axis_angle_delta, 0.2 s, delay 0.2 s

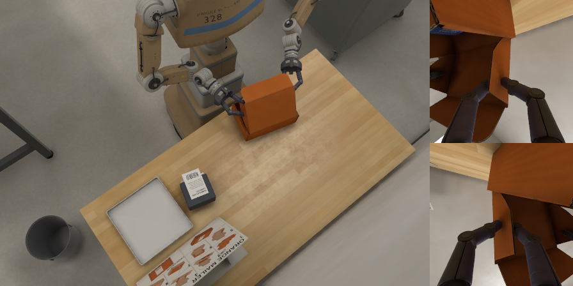R 411 -86 131, 94 31 -11, -32 93 -17, 0, tips 0 -6 144, 0 7 147. L 428 149 153, 84 -53 -11, 54 83 17, 0, tips 0 6 144, 0 -7 147. Base. Camera 934 -560 1613, -29 19 -94, 49 87 3

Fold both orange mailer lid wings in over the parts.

right position: -0.2 0.1 -0.4; rotation: 0.06 -1.00 0.06 0.4; thumb: 0.0 1.8 -0.9; index: 0.0 -3.3 -2.3
left position: -0.4 -0.1 -0.6; rotation: 0.03 -0.73 -0.68 0.8; gripper: 0.1; thumb: 0.0 -1.8 -1.0; index: 0.0 3.4 -2.3
